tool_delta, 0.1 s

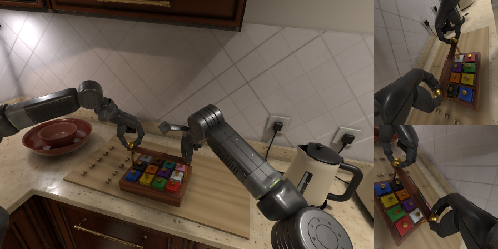R 35 419 518, 0 100 -1, -15 1 99, 15, tips 15 33 124, 24 62 125, 6 63 125, -10 40 60, -21 41 54. L -172 420 577, -1 100 0, -88 -1 -48, 16, tips 15 -32 124, 24 -63 124, 6 -64 125, -10 -41 58, -21 -40 52. Base. Camera 588, 4 49 87, 100 -8 0

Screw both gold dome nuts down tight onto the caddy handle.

R501500500500500554485t502517494i498491497m500491496r500501497l500500499 L500500499501500552485t502483494i499507498m500510496r499499499l500499500 B500500500
